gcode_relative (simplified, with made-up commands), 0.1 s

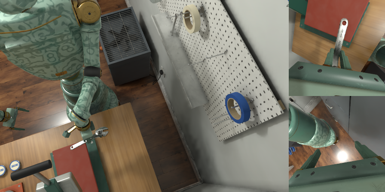R 193 -375 770, 11 46 -88, 89 -45 -12, 110. L 518 37 1084, 33 -13 -94, -94 -13 -31, 21. Camera 779 243 2252, -31 11 -95, 33 94 0

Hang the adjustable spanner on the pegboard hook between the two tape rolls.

T2 G91 G1 X14.1 Y11.1 Z19.7 A-1.0 B-2.6 C5.5 S0.0
